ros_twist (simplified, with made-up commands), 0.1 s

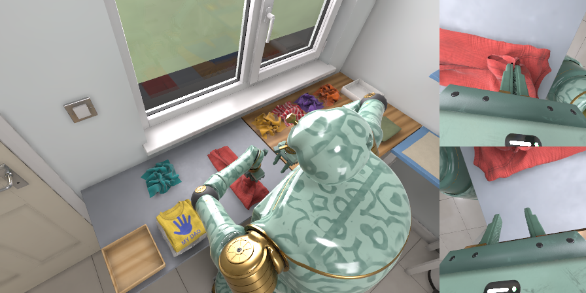R 257 -298 99, 4 24 -97, 99 -17 0, 45. L 312 -170 70, -3 -18 -98, -99 17 -1, 3. Base. Camera 36 374 1049, 42 -45 -79, -69 -72 5

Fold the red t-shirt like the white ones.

right_twist: {linear: {x: 0.000, y: 0.000, z: 0.000}, angular: {x: 0.00, y: 0.00, z: 0.00}}
right_gripper: {position: 0.045}
left_twist: {linear: {x: 0.007, y: 0.077, z: 0.079}, angular: {x: 0.09, y: 0.04, z: -0.01}}
left_gripper: {position: 0.002}
cmd_vel: {linear: {x: 0.000, y: 0.000}, angular: {z: 0.00}}
